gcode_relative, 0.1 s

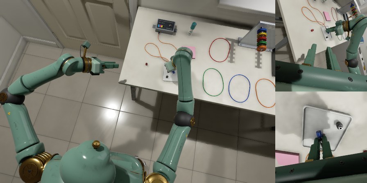R 730 -276 20, 18 4 -98, -50 86 -6, 8. L 639 22 161, 37 -78 -50, -49 -62 61, 26. Camera 302 -137 917, 28 4 -96, 16 -99 1

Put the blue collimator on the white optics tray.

T1 G91 G1 X0.0 Y0.0 Z0.0 A0.0 B0.0 C0.0 S22.9
